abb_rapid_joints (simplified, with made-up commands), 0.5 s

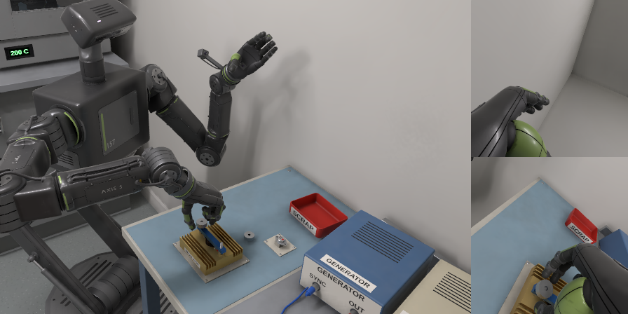R joints 104 57 -95 109 106 -57 -11, 458 -160 72, 0 -1 -100, 48 88 -1, 33, tips 15 22 124, 24 71 125, 6 71 125, -10 41 63, -22 39 57. L joints 35 15 1 138 32 -36 70, 418 143 393, 44 -83 33, -48 -53 -70, 96, tips 15 12 123, 21 -106 124, 4 -106 125, -13 -107 122, -28 -104 102. Torso joints 295. Base. Camera 861 -874 756, -35 78 -52, 90 44 5
T_ROB_R: MoveAbsJ [104.1,57.0,-95.5,109.0,105.6,-57.3,-11.1], v10, fine, tool0;
T_ROB_R: g_MoveTo 33.4;
T_ROB_R: Set_thumb [15.0,22.4,123.9];
T_ROB_R: Set_index [24.0,70.5,125.0];
T_ROB_R: Set_middle [6.2,71.1,125.1];
T_ROB_R: Set_ring [-9.7,40.8,62.8];
T_ROB_R: Set_little [-21.9,39.4,56.8];
T_ROB_L: MoveAbsJ [35.3,14.7,1.4,138.0,31.9,-36.2,69.6], v10, fine, tool0;
T_ROB_L: g_MoveTo 96.0;
T_ROB_L: Set_thumb [15.1,12.0,123.1];
T_ROB_L: Set_index [21.1,-105.7,124.2];
T_ROB_L: Set_middle [4.0,-106.2,125.3];
T_ROB_L: Set_ring [-12.5,-106.9,121.5];
T_ROB_L: Set_little [-28.1,-104.4,102.2];
Set_torso [294.7];
Set_base [0.0,0.0,0.0];

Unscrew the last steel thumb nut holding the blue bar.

T_ROB_R: MoveAbsJ [113.9,52.5,-104.9,123.1,71.7,-67.1,63.9], v150, fine, tool0;
T_ROB_R: g_MoveTo 33.5;
T_ROB_R: Set_thumb [14.9,22.1,123.9];
T_ROB_R: Set_index [24.0,70.7,125.0];
T_ROB_R: Set_middle [6.2,70.9,125.1];
T_ROB_R: Set_ring [-9.7,40.7,65.4];
T_ROB_R: Set_little [-21.1,39.3,59.3];
T_ROB_L: MoveAbsJ [35.0,14.8,1.4,138.0,31.9,-35.9,69.5], v10, fine, tool0;
T_ROB_L: Set_thumb [15.0,12.0,123.1];
T_ROB_L: Set_index [21.1,-105.6,124.2];
T_ROB_L: Set_ring [-12.6,-106.9,121.5];
Set_torso [296.1];
Set_base [0.0,0.1,0.0];
